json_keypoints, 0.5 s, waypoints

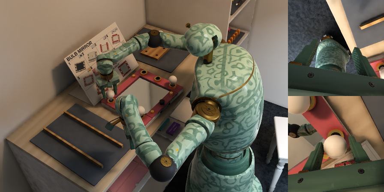R 629 -7 868, -1 1 -100, 74 67 0, 52. L 425 315 929, 1 0 -100, 49 -87 1, 72. Base. Camera 97 1177 2029, 21 -70 -68, -97 -24 -5
{"right": {"points": [630.0, -7.4, 988.5, 602.1, -30.9, 868.6, 655.9, 17.5, 868.4]}, "left": {"points": [423.3, 315.1, 1049.5, 447.4, 274.5, 930.0, 402.4, 354.7, 929.0]}, "base": [0.0, 0.0, 0.000]}

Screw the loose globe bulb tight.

{"right": {"points": [630.5, -8.7, 987.9, 614.1, -15.4, 867.9, 645.1, 0.1, 867.8]}, "left": {"points": [423.2, 315.0, 1049.5, 447.4, 274.4, 930.0, 402.3, 354.6, 929.1]}, "base": [0.2, -0.1, 0.000]}
